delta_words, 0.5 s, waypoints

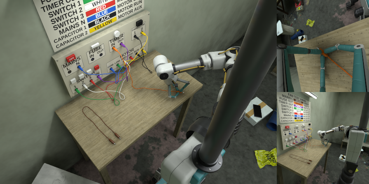R 278 1049 778, 51 86 -6, -85 51 11, 11, tips 0 -11 165, 11 5 166, -11 5 166. Base. Camera 1036, 1 80 60, 100 -1 0

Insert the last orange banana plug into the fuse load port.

R right 1 up 19 tipaway 0 close 11t500502500i495499498m505499498 B500500500
